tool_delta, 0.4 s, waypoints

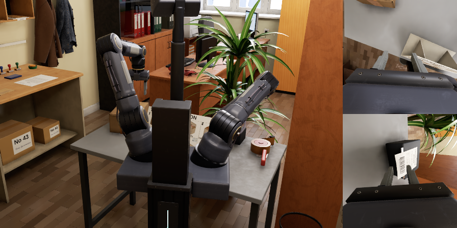R 347 842 1828, 36 64 68, 30 -77 56, 34. L -168 600 1803, 0 100 0, 99 0 -15, 60. Base. Camera 932, 1 37 93, 100 -2 0

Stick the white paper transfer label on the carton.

R500504514 L500501500 B500500500
